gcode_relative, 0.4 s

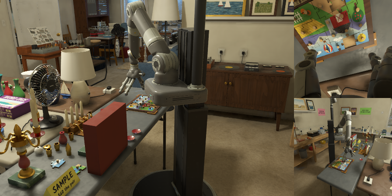R 135 -515 115, 0 0 -100, 85 53 0, 152, tips 0 -91 177, 30 122 159, 0 90 178, -30 124 157. Base. Camera 480 1321 722, -22 -92 -34, -97 24 -2

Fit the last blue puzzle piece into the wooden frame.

G91 G1 X13.2 Y17.5 Z7.8 A-0.6 B-0.1 C2.8 S132.8
M100 (thumb) 0.0 15.3 0.0
M100 (middle) 0.0 -14.5 -0.8
